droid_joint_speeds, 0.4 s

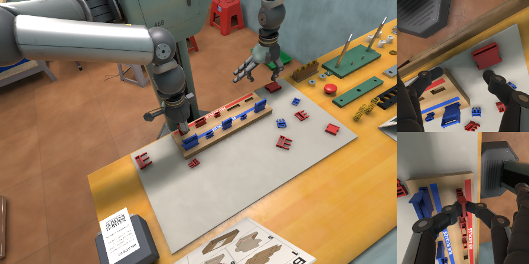R joints 115 33 -117 124 -68 19 -2, 392 -143 82, -16 1 -99, -99 -1 16, 0, tips 0 -6 143, 23 81 144, 0 7 145, -23 87 141. L joints 120 49 -123 141 -70 5 54, 358 222 76, 1 0 -100, 55 84 0, 60, tips 0 40 145, 23 -100 131, 0 -38 147, -23 -102 129. Torso joints 656. Base. Camera 841 -244 646, -56 20 -80, 48 87 -12

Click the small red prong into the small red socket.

[0.00, 0.00, 0.00, 0.00, 0.00, 0.00, 0.01, 1.00, 0.000, 0.000, 0.000, 0.000, 0.000, 0.000, 0.000, 0.000, 0.000, 0.000, 0.000, 0.000, -0.14, -0.16, 0.02, -0.03, 0.07, -0.11, 0.12, 0.52, 0.000, 0.000, 0.000, 0.000, 0.000, 0.000, 0.000, 0.000, 0.000, 0.000, 0.000, 0.000, 0.000, 0.000, 0.000, 0.000]
